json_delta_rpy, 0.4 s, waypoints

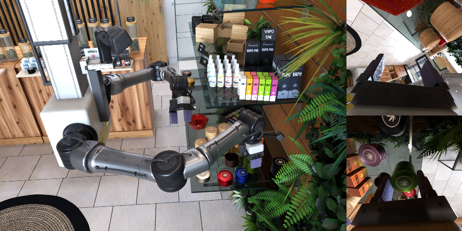R 687 -221 100, 12 5 -99, 16 -99 -3, 57. L 427 67 94, 0 -65 -76, 65 -57 49, 86. Camera 430 -1047 869, -3 83 -56, 100 -1 -6

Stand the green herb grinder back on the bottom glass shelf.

{"right": {"position": {"x": 41.0, "y": -0.5, "z": -21.6}, "rotation": {"roll": -1.5, "pitch": 0.1, "yaw": 0.9}, "grip": 0.50}, "left": {"position": {"x": -1.4, "y": 7.1, "z": -4.0}, "rotation": {"roll": 13.1, "pitch": -6.0, "yaw": -11.1}}}
